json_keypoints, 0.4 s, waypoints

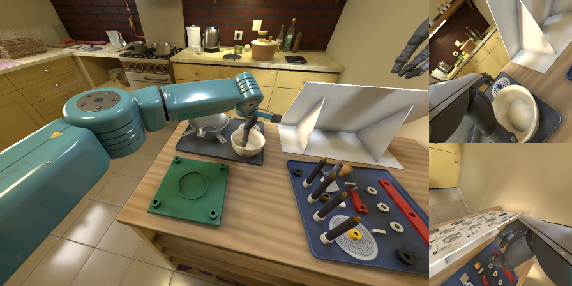R 582 -438 1185, -6 25 -97, 17 -95 -26, 24, tips 15 27 124, 24 67 126, 6 66 125. L 620 -109 950, 0 0 -100, -94 35 0, 96, tips 16 35 107, 21 -128 107, 4 -129 109. Base. Camera 180 3 1299, 74 2 -67, 3 -100 0
{"right": {"points": [588.7, -468.3, 1300.5, 577.7, -416.9, 1190.4, 585.3, -458.9, 1178.9], "thumb": [15.2, 27.1, 124.1], "index": [24.0, 66.6, 125.5], "middle": [6.1, 66.0, 125.4]}, "left": {"points": [619.5, -109.2, 1070.1, 565.3, -89.0, 950.0, 674.0, -129.4, 950.1], "thumb": [15.6, 35.1, 107.0], "index": [21.2, -128.4, 107.4], "middle": [4.0, -129.4, 109.1]}, "base": [0.0, 0.0, 0.000]}

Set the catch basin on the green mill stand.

{"right": {"points": [588.6, -468.3, 1300.5, 577.7, -416.8, 1190.4, 585.3, -458.8, 1178.9], "thumb": [15.2, 27.1, 124.5], "index": [23.9, 66.5, 125.1], "middle": [6.1, 65.3, 125.0]}, "left": {"points": [619.3, -109.2, 1033.5, 565.0, -89.1, 913.5, 673.8, -129.5, 913.6], "thumb": [15.6, 30.3, 111.8], "index": [21.2, -123.3, 112.4], "middle": [4.0, -122.8, 114.7]}}
